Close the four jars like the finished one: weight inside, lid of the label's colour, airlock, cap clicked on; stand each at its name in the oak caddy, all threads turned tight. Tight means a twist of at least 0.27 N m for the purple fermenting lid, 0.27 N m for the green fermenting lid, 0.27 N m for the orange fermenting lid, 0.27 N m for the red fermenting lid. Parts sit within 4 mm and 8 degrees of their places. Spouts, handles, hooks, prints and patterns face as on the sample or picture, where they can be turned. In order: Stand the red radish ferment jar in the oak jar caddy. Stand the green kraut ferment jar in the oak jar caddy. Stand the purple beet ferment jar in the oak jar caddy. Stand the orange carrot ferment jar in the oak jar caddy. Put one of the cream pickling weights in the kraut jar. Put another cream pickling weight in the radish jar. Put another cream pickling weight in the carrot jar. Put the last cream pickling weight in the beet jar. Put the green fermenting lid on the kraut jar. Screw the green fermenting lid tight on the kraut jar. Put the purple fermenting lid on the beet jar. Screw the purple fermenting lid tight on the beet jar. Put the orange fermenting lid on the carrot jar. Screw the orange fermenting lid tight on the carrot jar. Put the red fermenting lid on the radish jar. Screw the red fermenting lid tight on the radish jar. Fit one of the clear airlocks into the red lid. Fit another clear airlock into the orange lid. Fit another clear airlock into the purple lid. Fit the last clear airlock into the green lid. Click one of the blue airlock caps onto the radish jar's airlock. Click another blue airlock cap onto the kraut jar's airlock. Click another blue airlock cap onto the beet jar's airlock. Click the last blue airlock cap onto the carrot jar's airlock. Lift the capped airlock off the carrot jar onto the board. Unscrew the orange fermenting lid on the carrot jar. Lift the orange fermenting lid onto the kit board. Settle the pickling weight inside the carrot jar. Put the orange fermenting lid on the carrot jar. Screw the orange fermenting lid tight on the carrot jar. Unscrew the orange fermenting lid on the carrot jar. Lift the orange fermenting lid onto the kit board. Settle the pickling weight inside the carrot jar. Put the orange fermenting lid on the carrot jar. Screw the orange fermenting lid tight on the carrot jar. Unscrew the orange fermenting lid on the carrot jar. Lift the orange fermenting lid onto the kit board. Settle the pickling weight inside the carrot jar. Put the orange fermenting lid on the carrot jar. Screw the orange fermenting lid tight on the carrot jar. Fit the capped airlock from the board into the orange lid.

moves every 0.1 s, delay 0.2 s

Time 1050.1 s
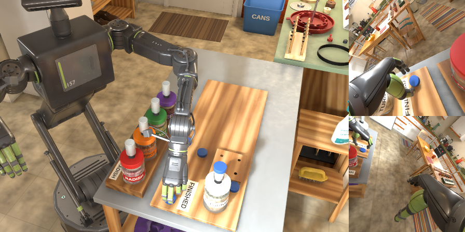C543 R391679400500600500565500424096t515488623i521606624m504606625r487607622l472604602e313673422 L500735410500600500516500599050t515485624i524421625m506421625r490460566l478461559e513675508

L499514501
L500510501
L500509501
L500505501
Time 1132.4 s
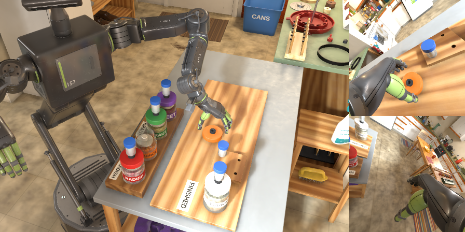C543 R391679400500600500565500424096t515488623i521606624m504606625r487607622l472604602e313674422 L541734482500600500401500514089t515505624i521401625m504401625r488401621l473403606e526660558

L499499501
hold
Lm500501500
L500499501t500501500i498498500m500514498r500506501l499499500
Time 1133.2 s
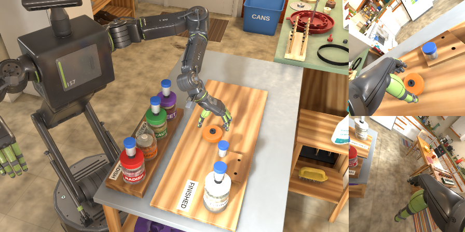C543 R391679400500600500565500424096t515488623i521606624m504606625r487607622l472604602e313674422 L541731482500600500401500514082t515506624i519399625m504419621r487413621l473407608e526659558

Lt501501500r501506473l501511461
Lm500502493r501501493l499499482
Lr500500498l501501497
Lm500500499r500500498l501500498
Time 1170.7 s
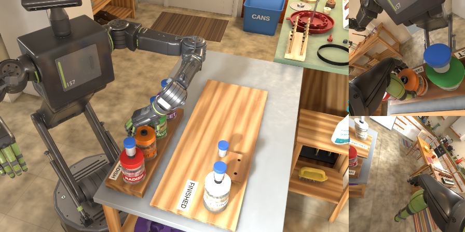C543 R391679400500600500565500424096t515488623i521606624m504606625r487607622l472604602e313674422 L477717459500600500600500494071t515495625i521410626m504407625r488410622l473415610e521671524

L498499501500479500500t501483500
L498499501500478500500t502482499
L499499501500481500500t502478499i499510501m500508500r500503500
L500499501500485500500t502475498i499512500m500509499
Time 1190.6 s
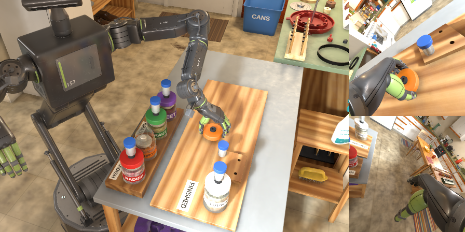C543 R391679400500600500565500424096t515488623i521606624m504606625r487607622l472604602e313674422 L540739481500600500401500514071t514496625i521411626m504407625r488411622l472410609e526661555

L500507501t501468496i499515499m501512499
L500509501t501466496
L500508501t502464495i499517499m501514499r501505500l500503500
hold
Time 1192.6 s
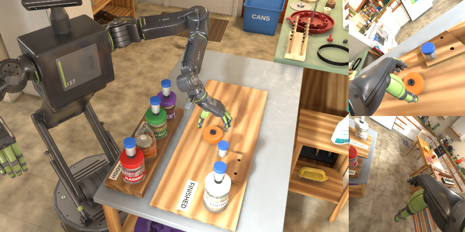C543 R391679400500600500565500424096t515488623i521606624m504606625r487607622l472604602e313674422 L540731481500600500401500514088t515505624i521402626m504401625r488402622l472401605e526657557

hold
Lt500501500i499499500m500508499r500502500
Lt500504499i497496499m500532490r500522497l501510504
Lt501506499i496494499m501546473r501550479l504538501
Lt501506499i496494499m502542459r502552454l507557480
Lt500504499i497497499m503521464r502531451l505546455
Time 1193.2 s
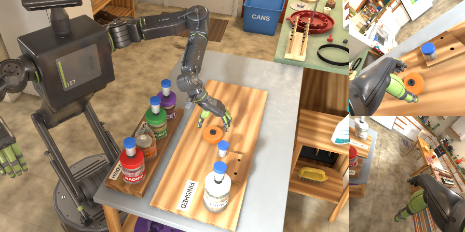C543 R391679400500600500565500424096t515488623i521606624m504606625r487607622l472604602e313674422 L541731481500600500401500514084t515506624i520400625m504415623r488408622l472404606e526657557

Lm502507478l503520458
Lm500502491l500501478
Lm500501496r501500496l500498493
Ll500499497
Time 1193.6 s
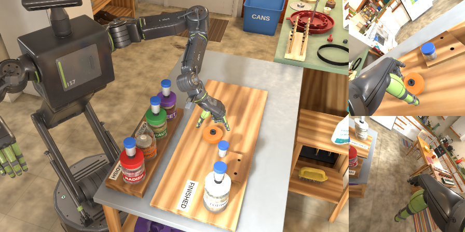C543 R391679400500600500565500424096t515488623i521606624m504606625r487607622l472604602e313674422 L540731481500600500401500514072t515512623i515395624m506455579r490460570l478463569e526657557

L499495501t500487502i500508502l501500496
L499483501t500483502i500512502m500500499
L499468501t500485501i500512501
L496454500500502499500t500490500
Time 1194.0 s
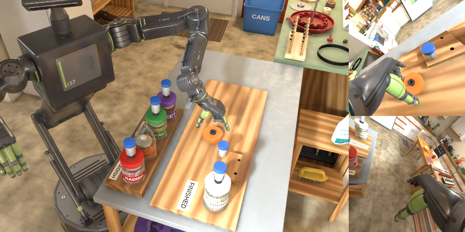C543 R391679400500600500565500424096t515488623i521606624m504606625r487607622l472604602e313674422 L540731481500600500401500514067t515509624i515397625m506456575r490460566l479461561e526657557

L489447498500504500500t500490500i500502498e494478506
Re499499501 L481446494500506500500t500487500i500506499e493475500
L472451491500509500500i500509500
L464460488500511500500t500491500i500511500
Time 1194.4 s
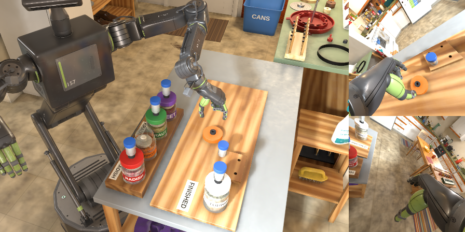C543 R391678400500600500565500424096t515488623i521606624m504606625r487607622l472604602e313674422 L538713481500600500401500517043t515491625i515410626m506456574r491460566l479461559e524651560

L458469485500513500500t500492500i500511500
L453478483501515500500t500497500i500512500
L451484483501516500500t500497500i500506500e493482481
L451486483500516500500t500498499i500503499e492483479
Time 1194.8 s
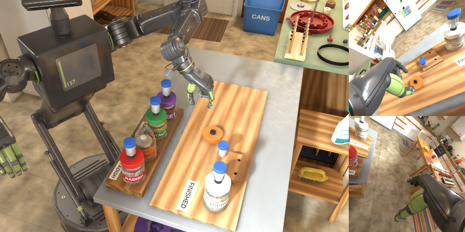C543 R391679400500600500565500424096t515488623i521606624m504606625r487607622l472604602e313674422 L524696475500600500405500532025t515479625i515422626m506456574r491460566l479461559e522642557

L451488483500516501500t501487497i501512497m500500499r499500498l500499499e492485478
L450489483500517501500t500497499i500504499m500500501r499500500l500499500e490486475
L451494483500516501500t501491498i501510498m500500499r500500499l500500499e490488473
L452505483500515500500t499506501i499496501m500500501r500500501l500500501e491493470
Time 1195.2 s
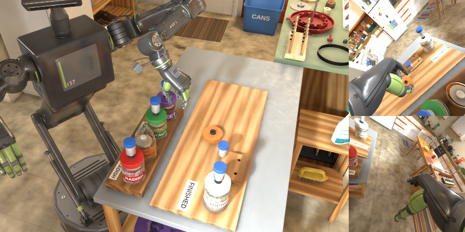C543 R391679400500600500565500424096t515488623i521606624m504606625r487607622l472604602e313674422 L503690467501600500416500554014t515473624i516432625m506456574r490460566l479461559e519635548

L457519485499514501500e493500470
L469534490499511501500
L481541494500507501500t500502501
L491534498
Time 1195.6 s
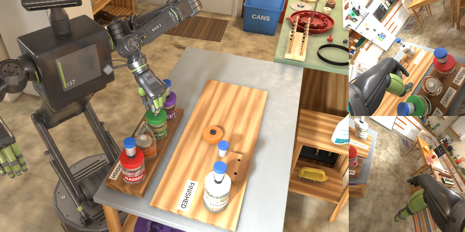C543 R391679400500600500565500424096t515488623i521606624m504606625r487607622l472604602e313674422 L482692459501600500430500571013t515473624i515434625m506457574r490460566l479461559e514632535

L498522500499501500500
L500512501
L500505502
hold
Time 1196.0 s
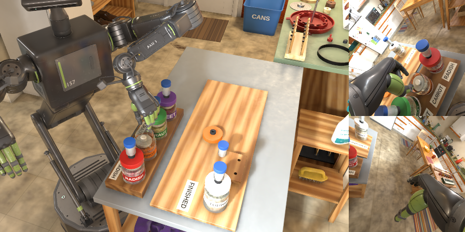C543 R391679400500600500565500424096t515488623i521606624m504606625r487607622l472604602e313674422 L477706457500600500435500576016t515475625i515432625m506457575r490460566l479461560e515638527

hold
hold
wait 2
L501499502
hold
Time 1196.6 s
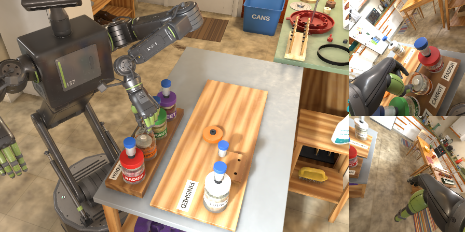C543 R391679400500600500565500424096t515488623i521606624m504606625r487607622l472604602e313674422 L477708457500600500435500576016t515475625i515432625m506457575r490460566l479461560e515639526

L501499501
hold
hold
L498505501
L496512501
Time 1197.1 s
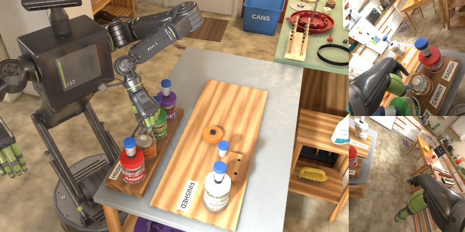C543 R391679400500600500565500424096t515488623i521606624m504606625r487607622l472604602e313674422 L477708457500600500435500576016t515475625i515432625m506457575r490460566l479461560e515639527

L497516501
L499515501e500505494
L500513502
L500509502
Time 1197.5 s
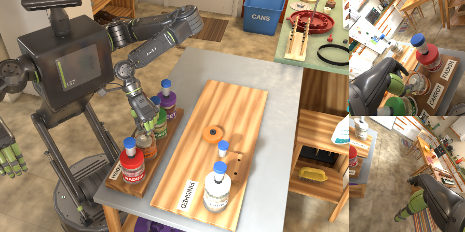C543 R391679400500600500565500424096t515488623i521606624m504606625r487607622l472604602e313674422 L476713457500600500435500576016t515475625i515432625m506457575r490460566l479461560e515642524

L500508501
L500508501t500501500
L500506502
Lt500504500i499496501
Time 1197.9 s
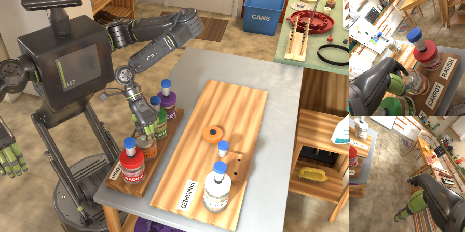C543 R391679400500600500565500424096t515488623i521606624m504606625r487607622l472604602e313674422 L476718457500600500435501576012t515472624i515435625m506457575r490460566l479461560e516644522

Li499495501
Lt500507500i499494501
Lt500499501i500501501
Lt500498501i500502501
Li500503500
hold
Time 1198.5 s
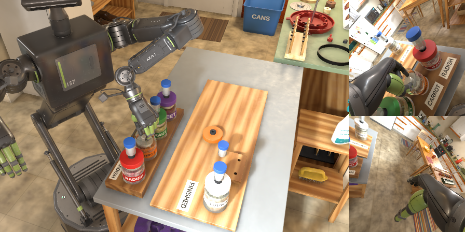C543 R391679400500600500565500424096t515488623i521606624m504606625r487607622l472604602e313674422 L476718457500600500435501576010t515471623i515435625m506457574r490460566l479461560e516644522

Lt501495499i501506498m500500498r500500499l500500499
Lt501491497i502510497m500500497r500500497l501500497
Lt501490497i502511497m500500497
L501499502t500494498i500507498m500500497r500500497l501499497
Lt500498499i500504499m500500497r500500497l500500498
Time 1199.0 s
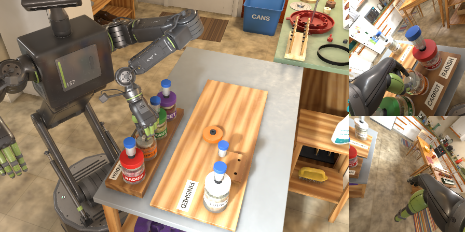C543 R391679400500600500565500424096t515488623i521606624m504606625r487607622l472604602e313674422 L476719457500600500435500576007t515469624i516437625m506456573r490460565l479461558e516645522

L502499502m500500497l500500498
Lt500497499m500500497r500499498l500500498
Li500503499r500499498
hold
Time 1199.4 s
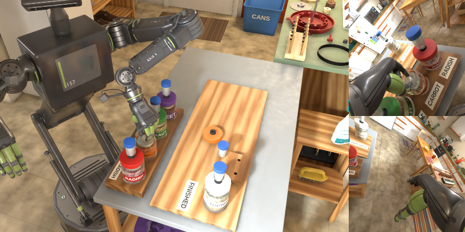C543 R391679400500600500565500424096t515488623i521606624m504606625r487607622l472604602e313674422 L476719457500600500435500576008t515470624i515437625m506456569r490460561l479460555e516645523

hold
Lt500498500i500502500
L500498501t500501500i501500500r500500501
L500497501t500502500i500498500
L500496501
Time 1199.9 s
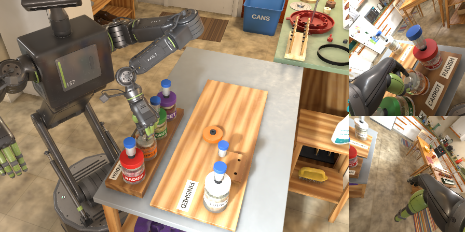C543 R391679400500600500565500424096t515488623i521606624m504606625r487607622l472604602e313674422 L477719457500600500435500576008t515470624i515437625m506456567r490459559l479460554e516645523

L501493501
L501491501m500500501l500500501
L500487501i500499500m500500502r500500502l500501503
L500483502t500501500r500501504l500501504
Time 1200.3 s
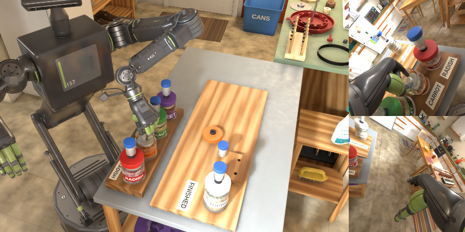C543 R391679400500600500565500424096t515488623i521606624m504606625r487607622l472604602e313674422 L477717457500600500435500576011t515472624i515435625m506456567r490459560l479460554e516644523

L500481502m500500502r500501504l500500504
L500481501m500500502r500500502l501500502e497488505
L500488501m500500502r500500502l501500502
Lm500500502
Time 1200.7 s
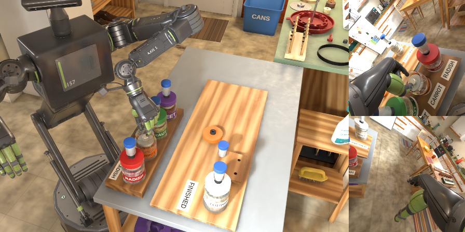C543 R391679400500600500565500424096t515488623i521606624m504606625r487607622l472604602e313674422 L477711457500600500435500576012t515472624i515434625m506456569r490460564l478461558e516641525

Lm500500502
Lm500500502
Lm500500502
Lt500505501i500494501m500500505r500500501
Lt500516503i500481503m499496522r500502512l500501504
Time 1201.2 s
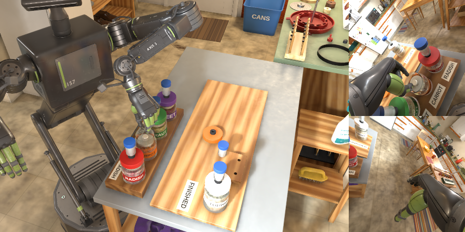C543 R391679400500600500565500424096t515488623i521606624m504606625r487607622l472604602e313674422 L477708457500600500435500576012t515472624i515434625m506457572r490460566l479461560e515639526

Lt500529501i502473501m497476542r498488540l500500525
Lt500533498i504473498m495445544r496454553l497477545
Lt500524497i505479497m499448528r496436539l491442539
Lm501465509r500453515l493441517
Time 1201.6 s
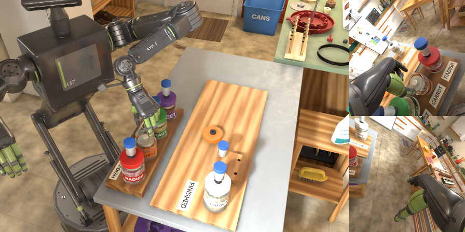C543 R391679400500600500565500424096t515488623i521606624m504606625r487607622l472604602e313674422 L477708457500600500435500576051t515494626i516411627m504444608r489457596l479464577e515639526

Lm502483501r501474500l497464498
Lr501489498l501486495
Lm500496499l500492496
L500496502t500496501i500501500r500502499l500498499
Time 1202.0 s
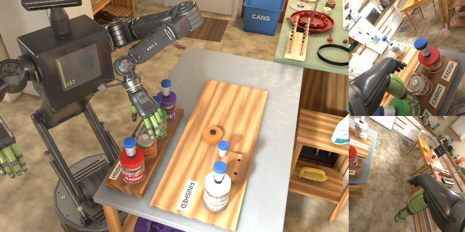C543 R391679400500600500565500424096t515488623i521606624m504606625r487607622l472604602e313674422 L477708457500600500435500576096t515512623i521396625m504396626r488397623l472402606e515639526

L501484502t500491503i500503501m500502500
L503470502500499500500t500497501i500501500m500504500l500501501
L509457505500497500500t500493502i501500500m500502500
L518453509500494500500t500488502i500503501m500502500e498482526
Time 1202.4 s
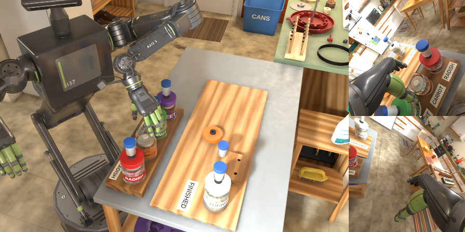C543 R391679400500600500565500424096t515488623i521606624m504606625r487607622l472604602e313674422 L477704457500600500435500576094t515506625i520400626m504395626r488397621l472398604e515638527

L532463514500490500500t500484502i500504501m500502500e502488531
L543479517500487500500e507499532
L550496519500485500500t500513498i500495499m500501500e510508530
L551508520500484500500e511513527
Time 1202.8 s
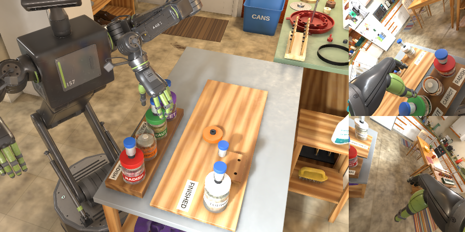C543 R391679400500600500565500424096t515488623i521606624m504606625r487607622l472604602e313674422 L487687461500600500427500568077t515493627i521404627m504398625r488397621l473400605e515631538

L550513519500484500500e510515524
L549515519500485500500e509517522
L550516520500485499500e508517521
L549518520500485499500e506516519
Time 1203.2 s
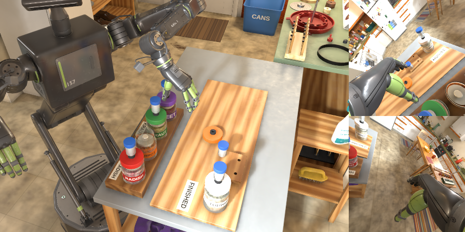C543 R391679400500600500565500424096t515488623i521606624m504606625r487607622l472604602e313674422 L509691469499600500413500549093t515507625i521400626m504398625r488397621l473400605e519636550

L547523518500485500500e506517516
L543530517500486500500e506519512
L537539514500488499500e506519506
L529547512500491499500e506521503
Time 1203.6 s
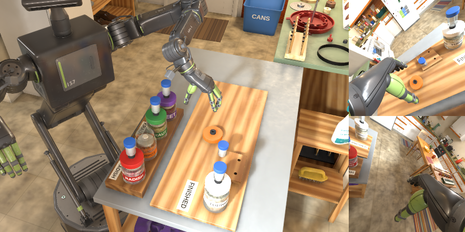C543 R391679400500600500565500424096t515488623i521606624m504606625r487607622l472604602e313674422 L529700477499600500404499529094t515508624i521400626m504398625r488397621l473400605e522644558

L519551508499494500500e506522500
L511549505499496500500e505519495
L505537503
L501524501
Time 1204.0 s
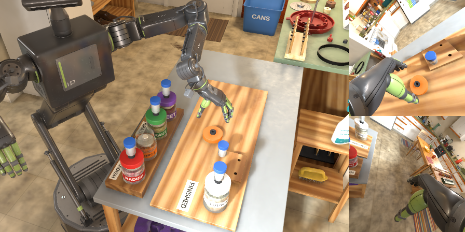C543 R391679400500600500565500424096t515488623i521606624m504606625r487607622l472604602e313674422 L541724481499600500401499516094t515508624i521400626m504398625r488397621l473400605e525655559

L499512500
L499505501
hold
hold
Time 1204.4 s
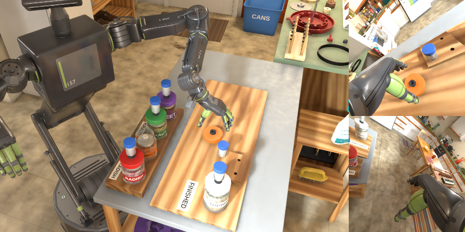C543 R391679400500600500565500424096t515488623i521606624m504606625r487607622l472604602e313674422 L541731482500600500401500516094t515508624i521400626m504398625r488397621l473400605e526657558

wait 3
L499499500
hold
hold
L499500501
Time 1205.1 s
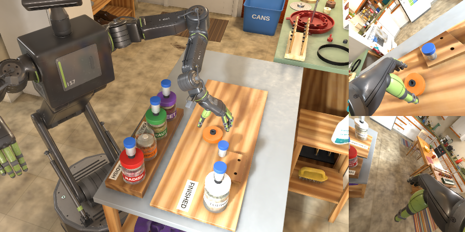C543 R391679400500600500565500424096t515488623i521606624m504606625r487607622l472604602e313674422 L541731482500600500401500516094t515508624i521400626m504398625r488397621l473400605e526658558

L498508501
L498516500
L499518500
L500517500
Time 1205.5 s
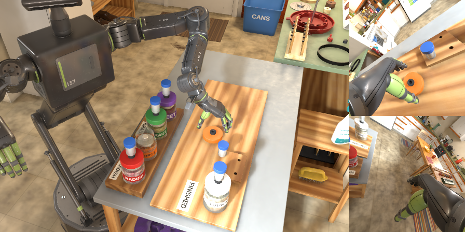C543 R391679400500600500565500424096t515488623i521606624m504606625r487607622l472604602e313674422 L541734481500600500401500516094t515508624i521400626m504398625r488397621l473400605e526658557

L500516501
L499514501e500502494
Re500500500 L499508501e500500496
hold
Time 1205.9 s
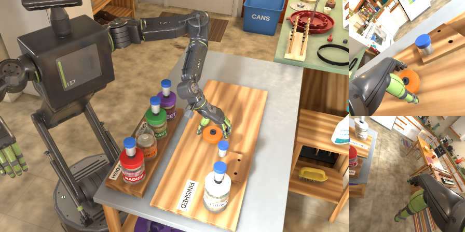C543 R391679400500600500565500424096t515488623i521606624m504606625r487607622l472604602e313674422 L541741481500600500401500516094t515508624i521400626m504398625r488397621l473400605e527662555

hold
hold
Lt500493500i500501499m500506500r500507500l500505503
Lt500487500i500507499m500512500r500513500l500509504
Lm500511500
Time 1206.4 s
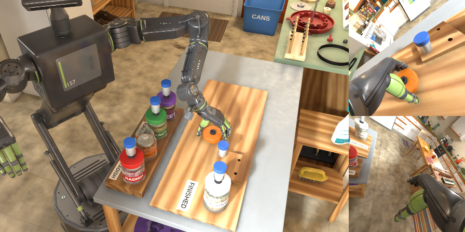C543 R391679400500600500565500424096t515488623i521606624m504606625r487607622l472604602e313674422 L540743481500600500401500516094t515508624i521400626m504398625r488397621l473400605e527662554

Lt500496500i500506498m500505500l500502501
Lt500491501i500497500r500501500l500501500
Lt501471498i500507502m500507499
L500497501t502456493i500516502m500512499
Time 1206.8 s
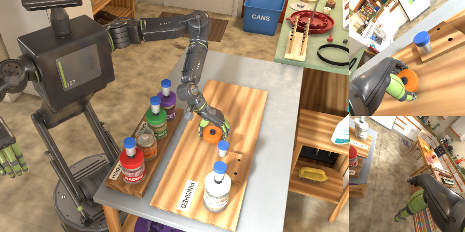C543 R391679400500600500565500424096t515488623i521606624m504606625r487607622l472604602e313674422 L541743481500600500401500516075t515498624i521408625m504408626r488410621l473408608e527662554

L500486501t502453489i500521500m500518498r500509500l500499500
L498472501t501458490i499520500
L493458499500499500500t500460491m501521498l500502501
L486450496500498500500t499466493i499516500m501516499e496478500
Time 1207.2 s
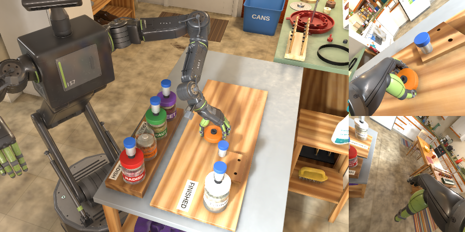C543 R391679400500600500565500424096t515488623i521606624m504606625r487607622l472604602e313674422 L541741481500600500401500516069t517491625i521409627m504405625r487407621l472408608e527661555

L476451491500496500500t497474496i500511500m501513499r502505500e495475489
L467456487500495500500t496482498i500506500m501510500r502504500e494476479
L458466484501494500500t496488499i500502500m501509500r501503500e493479468
L453475481501493500500t497491500i500499500m501507500r501502500e491481460
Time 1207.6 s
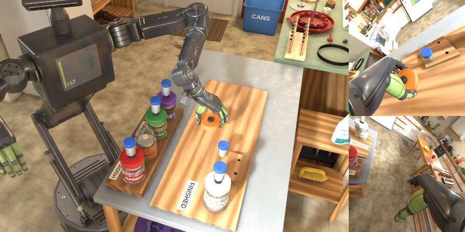C543 R391678400500600500565500424096t515488623i521606624m504606625r487607622l472604602e313674422 L535722479500600499401500513070t517492625i521409627m503406625r487409621l472410609e525653555

L449483480500492500500t498493500i500498500r501504501e487483454
L448487480500492500500t499486499i500502500m500510499r501505501e484486451
L448489480500492500500t500474497i500510500m500513499e479486450
L448489480500492501500t502459492i499518500m500517498r500507500e471479451
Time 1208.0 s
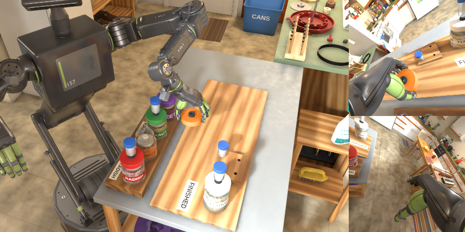C543 R391679400500600500565500424096t515488623i521606624m504606625r487607622l472604602e313674422 L515710470500600500400500502073t514495625i521408626m504406625r488408621l472410609e521644539

L449489480500492501500t502459492e464473455
L451489481500492500500t501464494i499514500l500501500e461475459
L459492485500493500500t500470496i500511500m501513499r501506500e468486467
L469496489500495501500t499476497i500507500m501511499r501503500e478496476
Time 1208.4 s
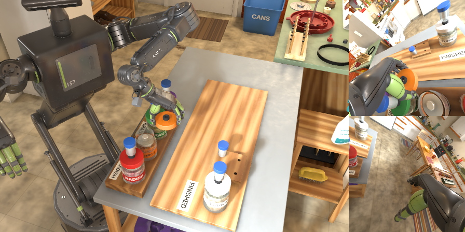C543 R391679400500600500565500424096t515488623i521606624m504606625r487607622l472604602e313674422 L493706461500600500400500490070t515493624i521410626m504406625r487409622l472410609e509635518

L481502493500497501500t498483499i500503500m501509500r501502500
L489508497t498488499i499501500m500508500r501502500
L496508499t498492500i499499500m500508500r501501500
L499505501t498490500i499501500m500510500r501503500
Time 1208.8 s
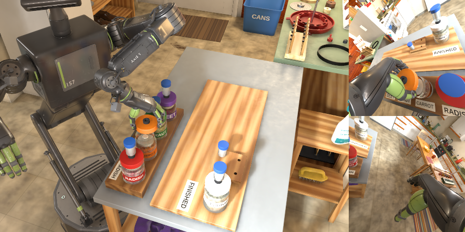C543 R391679400500600500565500424096t515488623i521606624m504606625r487607622l472604602e313674422 L478704455500600501402500482071t515493625i521409626m504406625r487408622l472411609e498632506

L500502502t499484499i500505500m500511499r501504500
Lt500474497i500509500m500513499r501505500
Lt501468496i500511501m500514499r501506500
L500499501t501471497i500509501
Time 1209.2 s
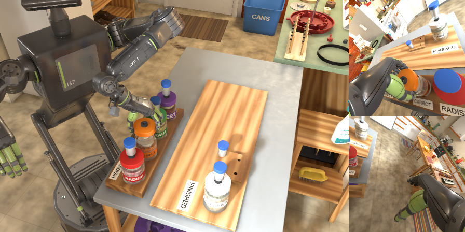C543 R391679400500600500565500424096t515488623i521606624m504606625r487607622l472604602e313674422 L477707455500600501402500482072t514495624i521410626m504407625r488408622l472411609e498634504

L500500501t500476498i500507501m501513499
L499508500t500478498i499506500m501512499
L498515500
L499515501t500476498r500505500
